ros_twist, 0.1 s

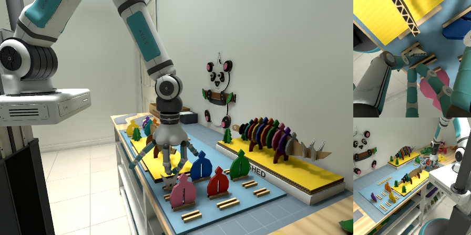R 481 -123 82, 0 0 -100, 29 -96 0, 13, tips 0 -14 146, 112 -37 129, 9 12 146, -8 12 147, -112 -36 130. Base. Camera 435 -670 371, 12 97 -22, 99 -13 -1

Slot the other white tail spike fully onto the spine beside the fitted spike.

twist: {linear: {x: 0.002, y: 0.003, z: -0.082}, angular: {x: 0.07, y: -0.08, z: 0.00}}
gripper: {position: 0.013}
thumb: {thumb_x: 0.000, thumb_y: 0.000, thumb_z: 0.000}
index: {index_x: 0.000, index_y: 0.000, index_z: 0.000}
middle: {middle_x: 0.000, middle_y: 0.000, middle_z: 0.000}
ring: {ring_x: 0.000, ring_y: 0.000, ring_z: 0.000}
little: {little_x: 0.000, little_y: 0.000, little_z: 0.000}
cmd_vel: {linear: {x: 0.000, y: 0.000}, angular: {z: 0.00}}
